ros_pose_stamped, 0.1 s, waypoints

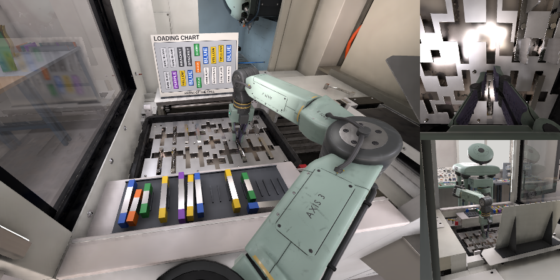R 763 -200 84, 0 0 -100, 1 -100 0, 13. Base. Head -8 41. Camera 240 -12 542, 75 -10 -66, -14 -99 0
pose: {position: {x: 0.7633, y: -0.2005, z: 0.0839}, orientation: {x: -1.000, y: -0.003, z: 0.000, w: 0.001}}
gripper: {position: 0.0133}
base: {forward: 0.0000, left: 0.0000, turn_left: 0.000}
head: {pan: -0.137, tilt: 0.718}

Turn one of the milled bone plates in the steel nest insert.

pose: {position: {x: 0.7632, y: -0.2005, z: 0.0797}, orientation: {x: -1.000, y: -0.003, z: 0.000, w: 0.001}}
gripper: {position: 0.0004}
base: {forward: -0.0001, left: -0.0001, turn_left: 0.000}
head: {pan: -0.126, tilt: 0.714}
